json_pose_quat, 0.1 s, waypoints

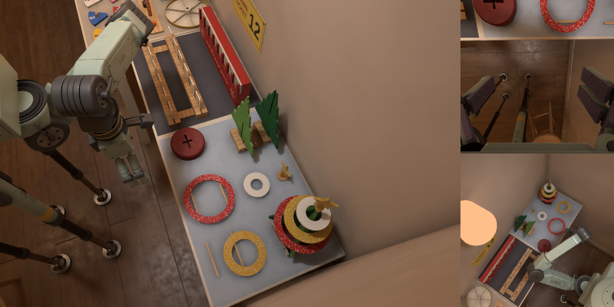R 450 -215 210, 10 -2 -99, 1 -100 3, 114. Base. Camera 533 -574 859, 19 41 -89, 94 -34 4
{"arm": {"position": [0.450, -0.215, 0.210], "rotation": [0.012, 0.999, 0.007, 0.052], "gripper": 0.114}, "base": [0.000, 0.000, 0.000]}

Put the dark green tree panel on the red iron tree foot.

{"arm": {"position": [0.537, -0.167, 0.216], "rotation": [0.027, 0.981, -0.165, 0.099], "gripper": 0.057}}
